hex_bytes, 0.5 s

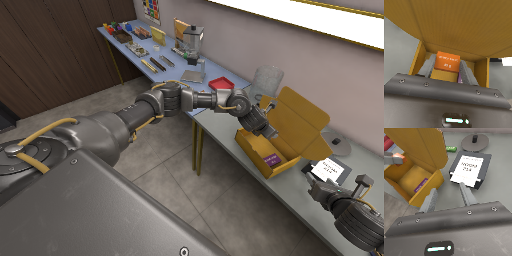R 443 537 227, 29 57 77, 94 0 -35, 54. L 337 533 445, 64 70 32, 44 0 -90, 57. Base. Camera 663, 0 76 65, 100 0 0

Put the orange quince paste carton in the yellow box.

80080080080080080081E7FF85081B7D27FE8357F5800800800
